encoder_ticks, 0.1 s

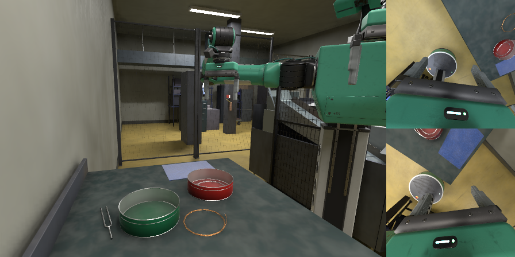R joints 76 96 -58 125 102 -104 31, 366 -482 261, 0 0 -100, 1 -100 0, 100. L joints 106 7 -88 81 105 -96 74, 573 -70 307, 0 0 -100, 0 -100 0, 110. Torso joints 658. Camera 1095 -233 275, -88 -44 -18, -45 89 1
2916,3141,1394,3476,3212,861,2401,100,3256,2131,1044,2965,3245,953,2895,110,658

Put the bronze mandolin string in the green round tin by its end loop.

2887,3056,1384,3436,3162,875,2421,60,3256,2131,1045,2966,3246,953,2896,110,658
